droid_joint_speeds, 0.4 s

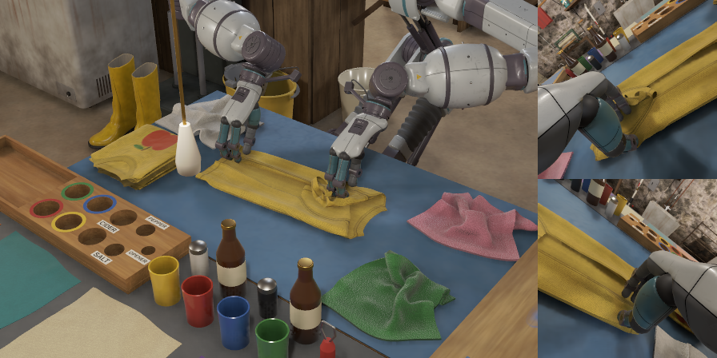R joints 119 15 -91 101 42 -76 76, 753 195 825, 9 3 -100, 96 28 10, 26, tips 21 33 152, 30 79 154, 6 80 154. L joints 53 86 -24 125 45 -63 63, 656 470 824, 10 3 -99, -96 -27 -11, 41, tips 21 -27 152, 29 -91 154, 6 -85 154. Torso joints 291. Base. Camera 1669 1528 1805, -50 -67 -55, -79 61 -3

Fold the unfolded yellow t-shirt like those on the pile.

[0.00, -0.02, 0.01, -0.04, 0.03, 0.00, -0.04, 0.63, 0.000, -0.018, 0.002, 0.000, 0.013, 0.001, 0.000, 0.013, 0.001, 0.03, -0.05, 0.01, -0.03, 0.01, -0.03, -0.05, 0.52, 0.001, 0.014, 0.000, 0.000, 0.000, 0.002, 0.000, -0.012, -0.001, 0.000, 0.000, 0.000, 0.000]
